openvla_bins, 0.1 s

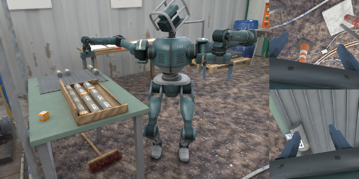R -379 -198 1678, 5 93 37, -89 21 -41, 64. L 423 -65 1044, 5 93 37, 98 3 -22, 110. Base. Camera 507, -5 -93 -37

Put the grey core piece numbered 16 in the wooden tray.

125 122 146 128 128 128 148 128 128 128 128 128 128 255 128 128 128
